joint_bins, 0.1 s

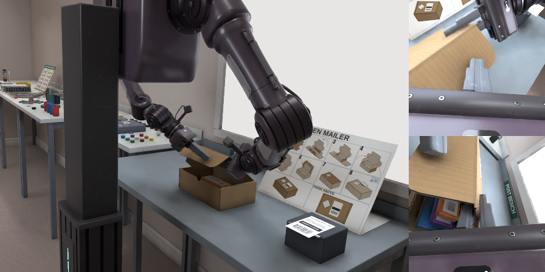R joints 7 43 -56 97 -17 14 -31, 380 15 152, 31 90 -30, 66 3 75, 8. L joints 42 61 -118 124 27 -16 40, 297 46 172, 48 -68 -55, -80 -60 5, 0. Torso joints 930. Base. Camera -443 -874 505, 61 76 -22, 79 -61 6

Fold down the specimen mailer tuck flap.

128 128 128 128 128 128 128 1 129 123 131 119 125 131 134 0 128 128 128 128
